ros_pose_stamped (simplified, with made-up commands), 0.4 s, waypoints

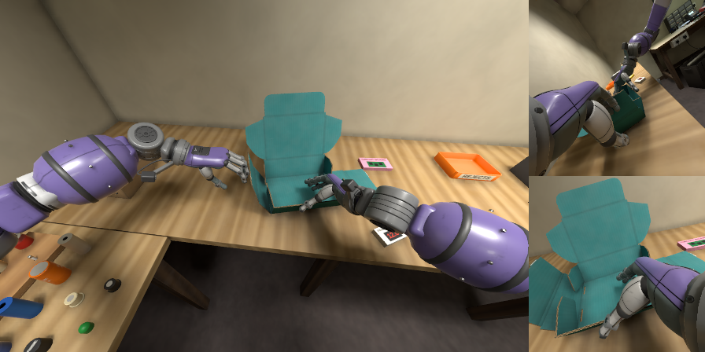R 486 -125 62, 19 68 -70, 94 -33 -7, 95, tips 15 -8 124, 21 100 126, 4 103 125, -12 98 121. L 494 87 107, 2 -44 -90, -5 90 -44, 51, tips 15 -14 125, 21 -79 125, 4 -81 126, -12 -80 121. Base. Head 0 46. Camera 163 0 474, 69 0 -72, 0 -100 0
right_pose: {position: {x: 0.4855, y: -0.1255, z: 0.0621}, orientation: {x: -0.760, y: -0.524, z: -0.295, w: 0.246}}
right_gripper: {position: 0.0953}
right_thumb: {thumb_x: 0.0149, thumb_y: -0.0084, thumb_z: 0.1239}
right_index: {index_x: 0.0206, index_y: 0.1005, index_z: 0.1259}
right_middle: {middle_x: 0.0040, middle_y: 0.1034, middle_z: 0.1252}
right_ring: {ring_x: -0.0122, ring_y: 0.0981, ring_z: 0.1212}
left_pose: {position: {x: 0.4937, y: 0.0867, z: 0.1074}, orientation: {x: -0.025, y: 0.974, z: -0.226, w: 0.004}}
left_gripper: {position: 0.0512}
left_thumb: {thumb_x: 0.0149, thumb_y: -0.0140, thumb_z: 0.1248}
left_index: {index_x: 0.0209, index_y: -0.0792, index_z: 0.1254}
left_middle: {middle_x: 0.0035, middle_y: -0.0811, middle_z: 0.1258}
left_ring: {ring_x: -0.0124, ring_y: -0.0795, ring_z: 0.1214}
base: {forward: 0.0000, left: 0.0000, turn_left: 0.000}
head: {pan: -0.001, tilt: 0.804}

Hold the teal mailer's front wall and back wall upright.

right_pose: {position: {x: 0.4857, y: -0.1257, z: 0.0621}, orientation: {x: -0.760, y: -0.524, z: -0.295, w: 0.246}}
right_gripper: {position: 0.0960}
right_thumb: {thumb_x: 0.0185, thumb_y: -0.0216, thumb_z: 0.1180}
right_index: {index_x: 0.0206, index_y: 0.1135, index_z: 0.1199}
right_middle: {middle_x: 0.0039, middle_y: 0.1153, middle_z: 0.1207}
right_ring: {ring_x: -0.0123, ring_y: 0.1156, ring_z: 0.1161}
left_pose: {position: {x: 0.4998, y: 0.0557, z: 0.0763}, orientation: {x: -0.025, y: 0.987, z: -0.161, w: 0.002}}
left_gripper: {position: 0.0506}
left_thumb: {thumb_x: 0.0151, thumb_y: -0.0138, thumb_z: 0.1248}
left_index: {index_x: 0.0209, index_y: -0.0794, index_z: 0.1254}
left_middle: {middle_x: 0.0035, middle_y: -0.0792, middle_z: 0.1258}
left_ring: {ring_x: -0.0124, ring_y: -0.0797, ring_z: 0.1214}
base: {forward: -0.0001, left: 0.0000, turn_left: 0.000}
head: {pan: 0.000, tilt: 0.804}
